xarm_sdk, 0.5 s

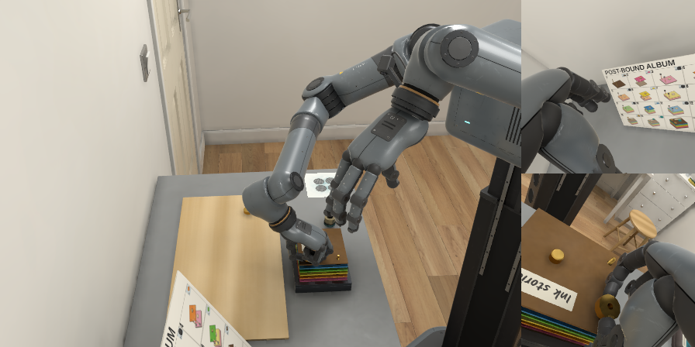R 454 -212 938, 0 0 -100, -68 74 0, 10, tips 17 27 107, 25 62 109, 6 45 63, -14 42 57. L 604 60 1367, 0 0 -100, -100 0 0, 96, tips 17 13 122, 29 -106 123, 6 -107 125, -18 -107 121. Base. Camera 1103 476 1858, -49 -66 -58, -79 61 -3
right.set_servo_cartesian([453.5, -212.4, 938.2, 179.8, 0.1, -137.4])
right.set_gripper_position(85)
right.move_thumb(17.1, 27.4, 107.5)
right.move_index(25.3, 62.3, 109.0)
right.move_middle(5.6, 44.6, 63.1)
right.move_ring(-13.5, 42.3, 56.6)
left.set_servo_cartesian([603.5, 59.6, 1367.0, 180.0, 0.0, -90.0])
left.set_gripper_position(850)
left.move_thumb(16.9, 12.6, 122.0)
left.move_index(29.1, -106.0, 123.5)
left.move_middle(5.6, -106.9, 124.6)
left.move_ring(-18.0, -107.0, 121.0)
base.move(0.0, 0.0, 0.0)

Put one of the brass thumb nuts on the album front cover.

right.set_servo_cartesian([455.4, -216.3, 937.3, 179.9, -0.5, -199.5])
right.set_gripper_position(0)
right.move_thumb(19.0, 34.4, 104.5)
right.move_index(24.4, 52.3, 104.0)
right.move_middle(5.6, 44.1, 63.7)
right.move_ring(-13.5, 43.3, 56.6)
left.set_servo_cartesian([603.7, 59.6, 1366.9, 180.0, 0.0, -90.0])
